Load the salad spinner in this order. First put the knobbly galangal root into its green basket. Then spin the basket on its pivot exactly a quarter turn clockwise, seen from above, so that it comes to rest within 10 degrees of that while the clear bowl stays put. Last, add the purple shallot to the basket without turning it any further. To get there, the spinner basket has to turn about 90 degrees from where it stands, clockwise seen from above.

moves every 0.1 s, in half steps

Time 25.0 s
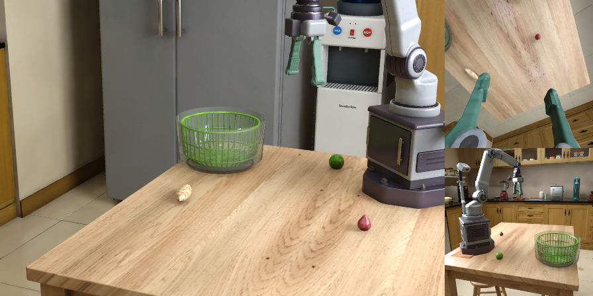C518 R545584643500600500541500409100

R500500500500500500496
R491508506500496500500
R476520514500490500490
R458536528500484500500
R443550536500476502493
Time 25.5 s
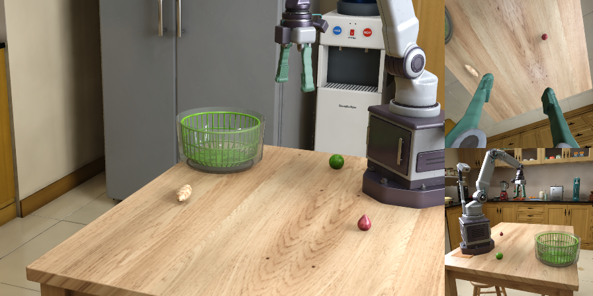C518 R538589647500600500550500413086

R436556541500472502500
R433558544500472502494
R431558544501472504500
R430558543501472504495
R432558542503472504500
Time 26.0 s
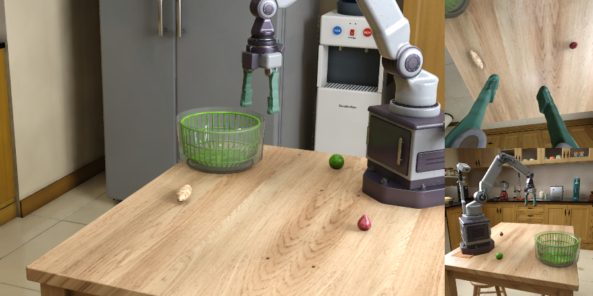C518 R519606659499600500571501430072

R432558542503472504497
R430558543500472502500
R430558543500472502500
R433558544503472504500
R433558544503472504500
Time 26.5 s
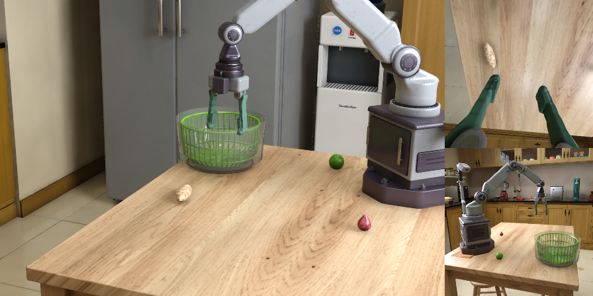C518 R501622672498600501587502451069

R430558543501472504500
R430558543501472504497
R432560542503472504500
R434562540503472504500
R441562537500476502500
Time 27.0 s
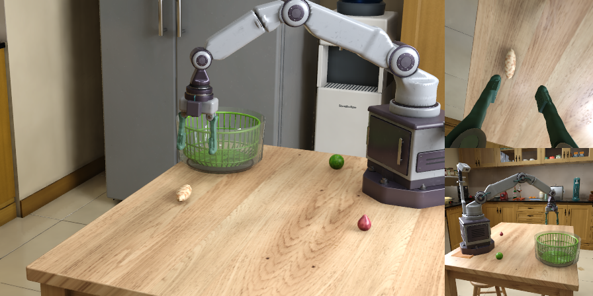C518 R483639683496600501597504476066

R450562529500480502500
R465556520503488504500
R481544509503494504500
R490526502500498502500
hold
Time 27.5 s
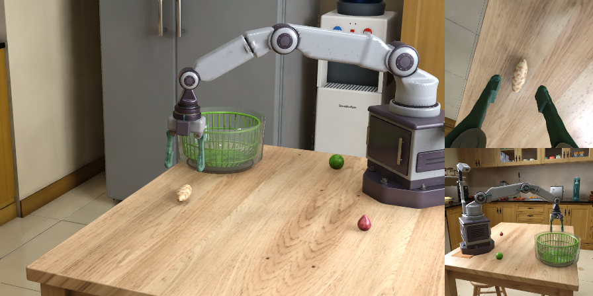C518 R476650687495600501599505484066

hold
hold
R500500500
R500504500
R501518496500498500500
R501534492500496502500
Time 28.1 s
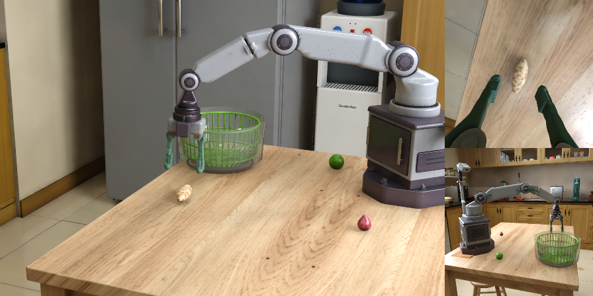C518 R476652687495600501599505485066

R500550490500496502500
R500560490500496502500
R499552492
R497540496
R498530498
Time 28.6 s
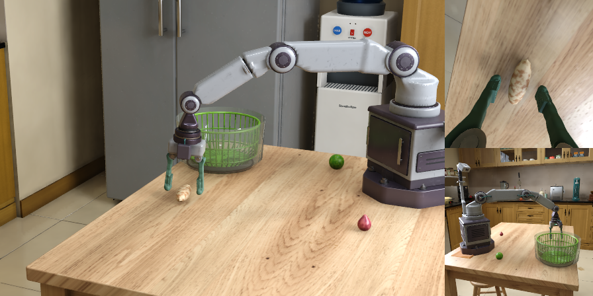C518 R476665685494600501599506488066

R500522500
hold
R498502500
hold
R500500500500500502464
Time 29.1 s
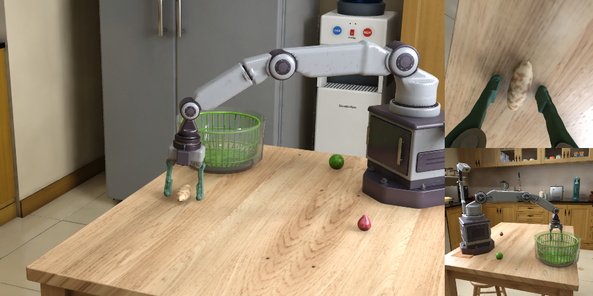C518 R476668685494600501599507488066

hold
hold
hold
hold
hold
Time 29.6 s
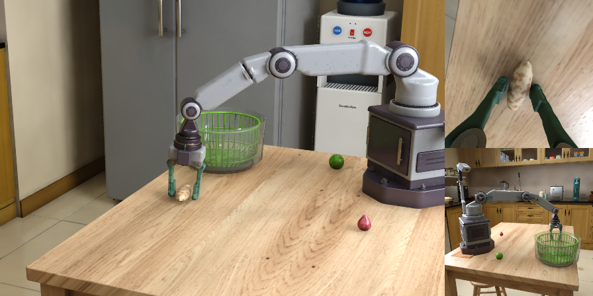C518 R476668685493600501599507488033

hold
hold
hold
hold
R502478502
R503454506500502498500
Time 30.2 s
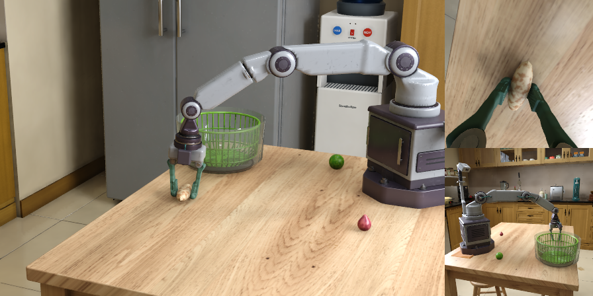C518 R476667685493600501599507488031

R508432521500508498500
R513420538498516498500
R517418552498520498500
R519422562499524496500
R520428568499526496500
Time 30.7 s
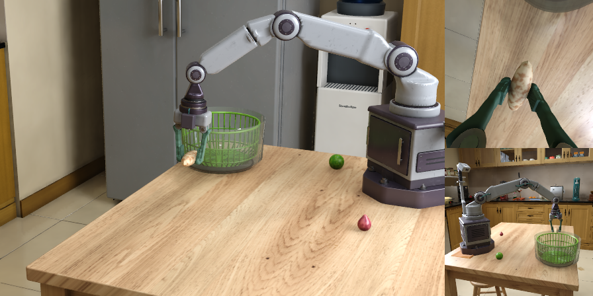C518 R480646696494600501596506473031

R522432571498528498500
R523438575498530498500
R522446579499532496500
R525456585499534496500
R528466591499534496500
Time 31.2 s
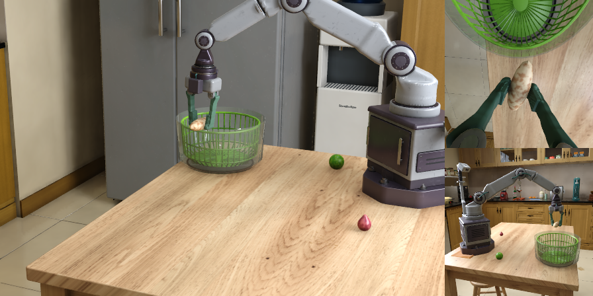C518 R486630717496600500584503446031

R528478593499536496500
R527488595500538498500
R527496597500538498500
R529502595500536498500
R527508589500534498500
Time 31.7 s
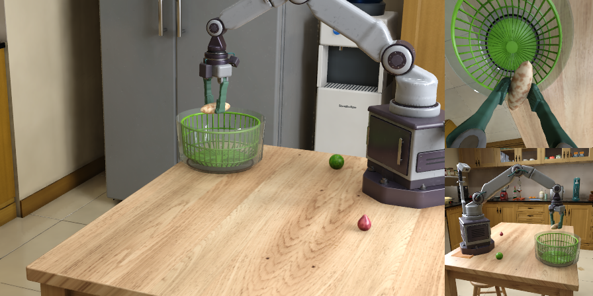C518 R494627743498600500560501420031

R523512577502532498500
R516510558502524498500
R511508539500514498500
R505504519500506498500
R501500506502502500500
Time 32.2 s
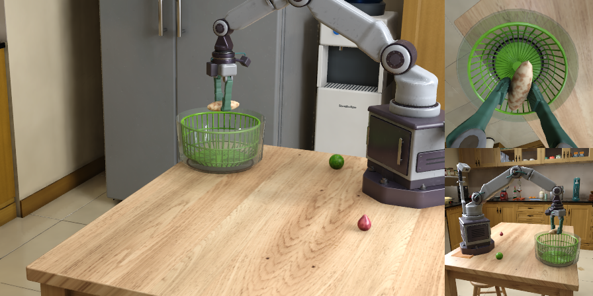C518 R498629757500600499543499410031

hold
R500500500
R500504500
R499520494
R498540490
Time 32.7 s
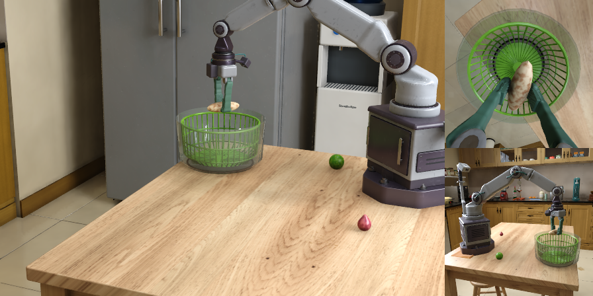C518 R498631757500600500543500410031

R496566489
R496584490
R499590494
R499584496
R500570498
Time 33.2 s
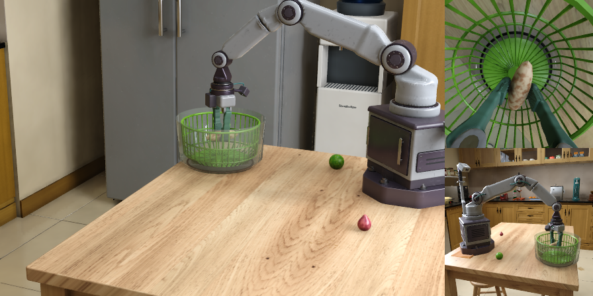C518 R498653755500600500543500410031

R500554500
R500538500
R500524500
R500510500
hold
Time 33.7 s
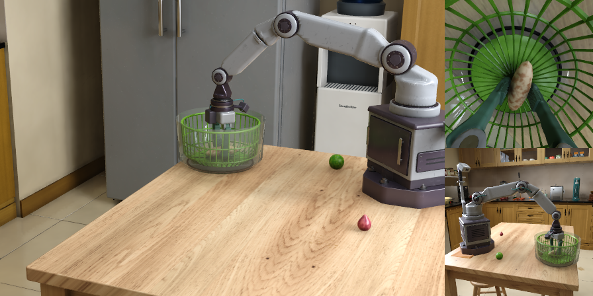C518 R498663755500600500543500410031

R500500500
hold
R500500500500500500529
hold
hold
hold
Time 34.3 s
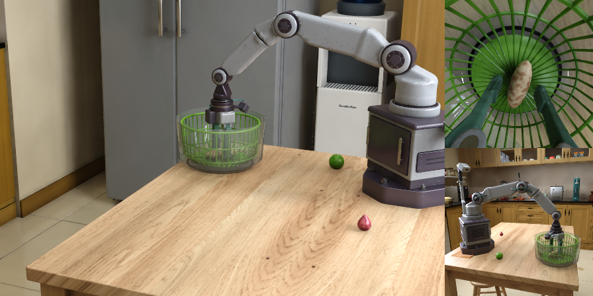C518 R498663755500600500543500410060

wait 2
R500498500
R500486500
R500468500
R500444500
R500426502
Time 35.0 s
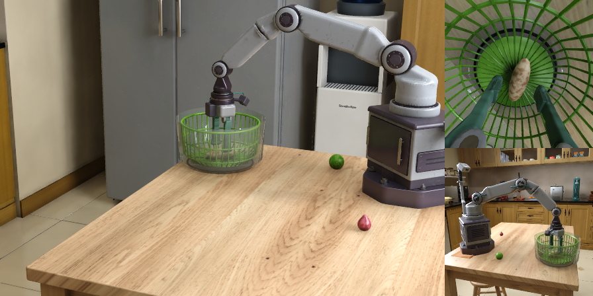C518 R498655755500600500543500410060

R505412505500498500500
R510408508500496500500
R521414519500492498500
R536426530500490498500
R553450546500486500500
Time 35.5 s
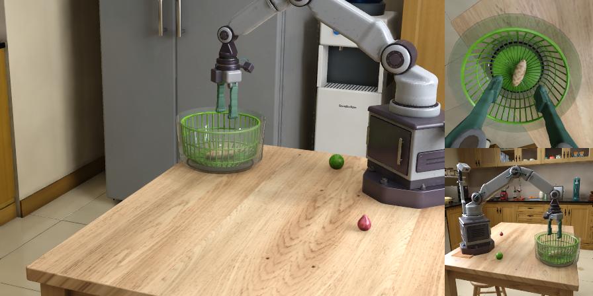C518 R502632759500600501548501412060

R562478556500484500500
R560506553500486498500
R548526542500488498500
R527534526
R510532510
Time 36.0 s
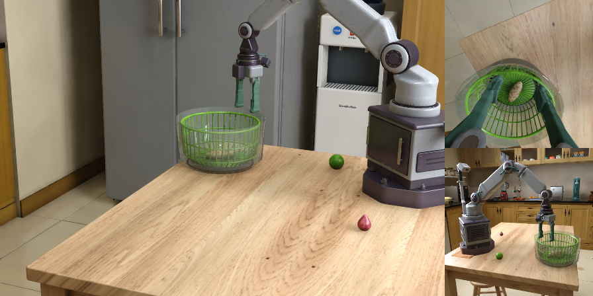C518 R516634771500600500558500419060

R502518502
R502506500
hold
hold
hold
R500508498
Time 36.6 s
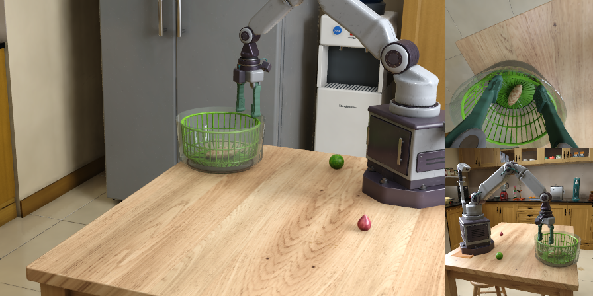C518 R516637771500600500558500418060

R500514498
R502512498500502500500
R503508495500506500500
R507506491500512500500
R510504486500520500500
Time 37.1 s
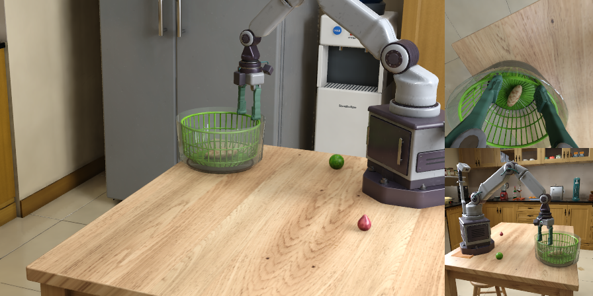C518 R517638770500600500552500415060

R512504478500528500500
R514502473500536500500
R513502469500540500500
R511502468500540500500
R507504468500538500500
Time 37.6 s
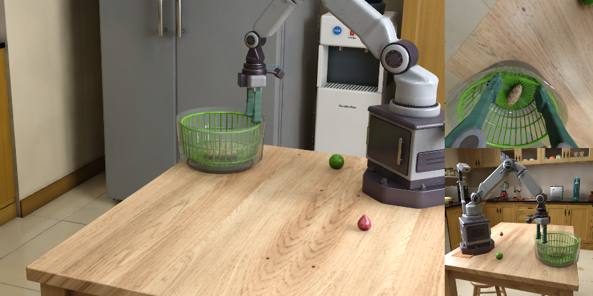C518 R520638762500600500520500402060

R505504469500538500500
R502502467500540500500
R500502465500540500500
R496502466500540500500
R494502466500540500500
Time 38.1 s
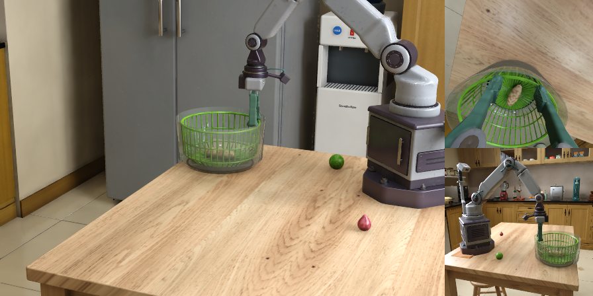C518 R520638753500600500483500401060

R493502469500540500500
R491502469500538500500
R489502469500538500500
R487502470500540500500
R485502472500540500500
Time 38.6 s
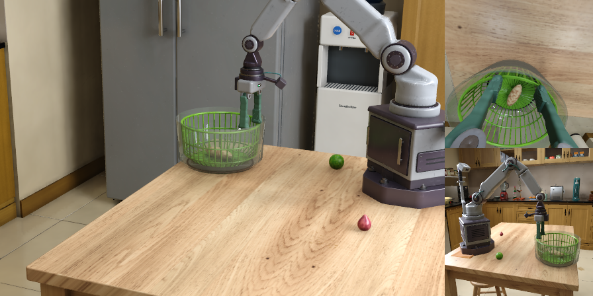C518 R517638745500600500449500414060

R481502473500540500500
R479502473500540498500
R477504475500538498500
R480504481500532500500
R485502486500524500500
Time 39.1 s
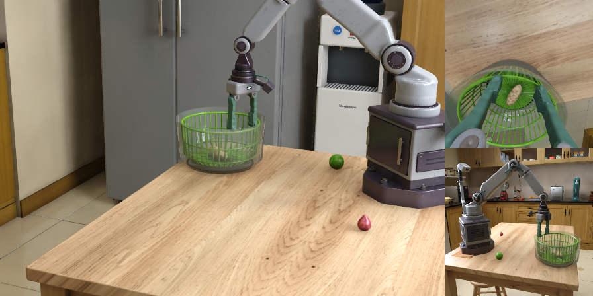C518 R512638739500600500423500436060

R490502492500518500500
R493504493500512500500
hold
hold
hold
R501482496
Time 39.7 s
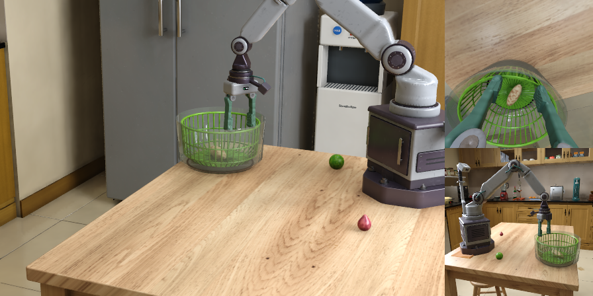C518 R511638737500600500418500442060

R504462485498502500500
R506460454498510500500
R510470419500516500500
R511490401500518500500
R513506396500520500500
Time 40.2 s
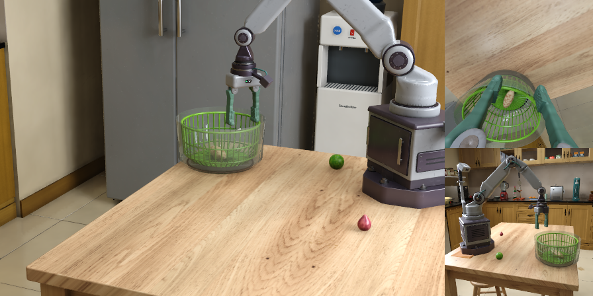C518 R513631722500600500413500451060

R516514396498520500500
R520516395498520498500
R527516398498522498500
R538516402498522500500
R549516406498520500500
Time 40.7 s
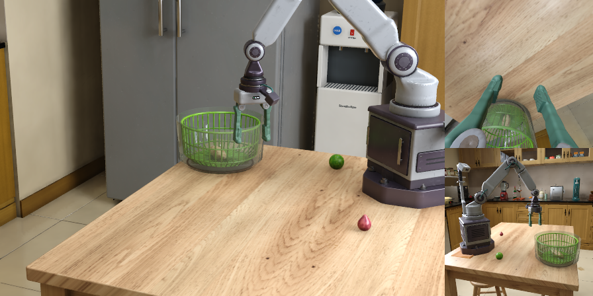C518 R519635693500600500405500470060

R558516411498518500500
R565514418498518500500
R572514423498518498500
R577514428498518498500
R581512431498516500500
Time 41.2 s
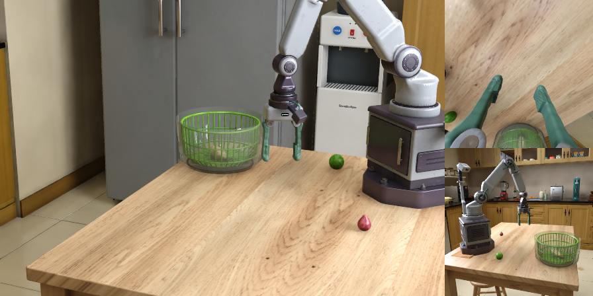C518 R538639671500600500401500487060

R586512436498514500500
R589512440498514498500
R589512442500516498500
R589512442500516498500
R591512442498514498500
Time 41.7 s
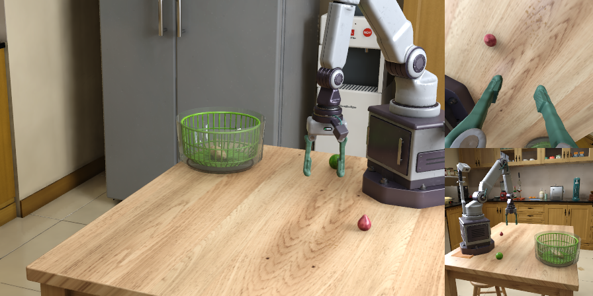C518 R562642654499600500400499501060

R589514442498514498500
R582520447500514498500
R571528453500512498500
R547532469500508500500
R522528484
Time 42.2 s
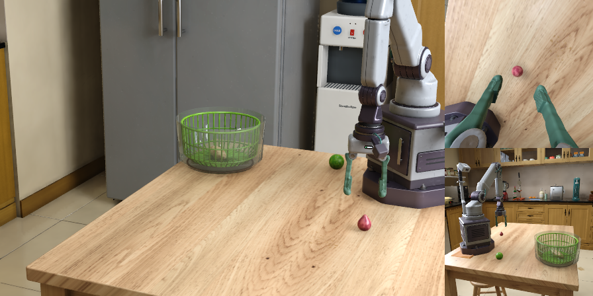C518 R582649642500600500401500513060

R506514489
hold
hold
hold
hold
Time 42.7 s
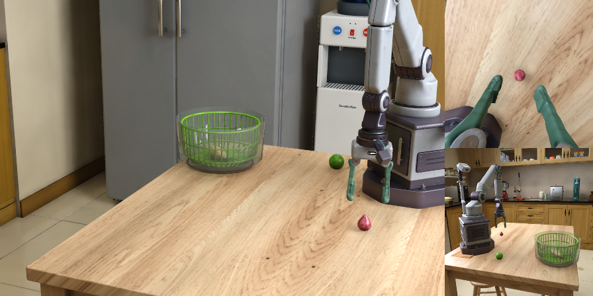C518 R583651640500600500401500513060

hold
R498518502
R498536502
R499552504
R499558504
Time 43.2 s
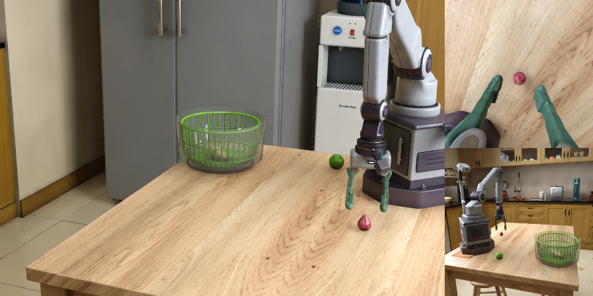C518 R583658641500600500401500513060

R498552502
R498540500
R500530500
R500522500
R500512500
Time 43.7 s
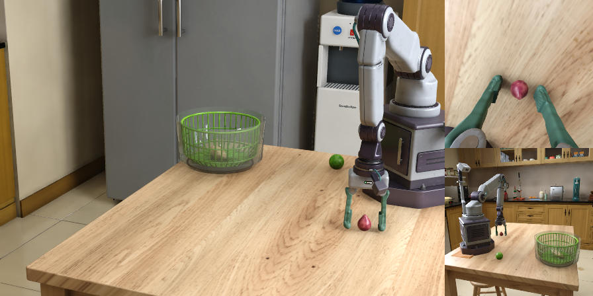C518 R582669641500600500401500513060

hold
R500500500500500500465
hold
hold
hold
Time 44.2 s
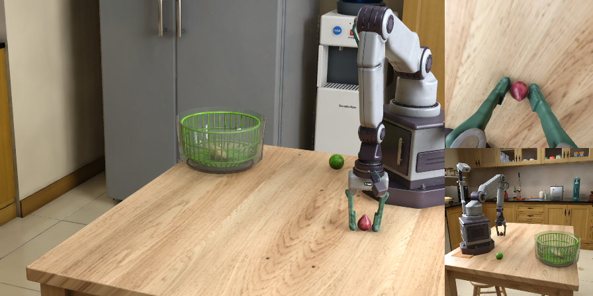C518 R582669641500600500401500513026

hold
hold
hold
hold
R500500500500500500495
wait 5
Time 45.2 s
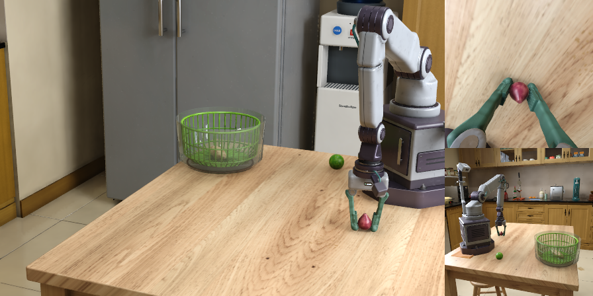C518 R582669641500600500401500513025

R496474503
R489450508500502500500
R469436522500506500500
R448432537500510500500
R430442551500512500500
